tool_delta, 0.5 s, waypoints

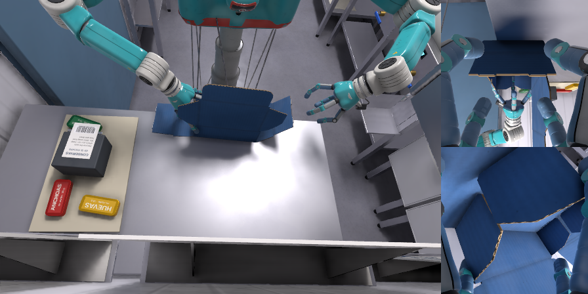R -15 690 475, 58 81 -4, 81 -59 -7, 126, tips 0 -77 121, 73 0 123, 0 73 123, -73 0 123. L 347 612 455, -62 78 3, 52 44 -73, 73, tips 0 43 123, 43 0 123, 0 -43 123, -43 0 123. Base. Camera 1649, 7 89 45, 100 -8 0

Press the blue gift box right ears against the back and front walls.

R501494508498501500500t500500501i506500498m500500500r493500497 L500501501500500500501t500500500i499500500m500500501r500500499 B500500500
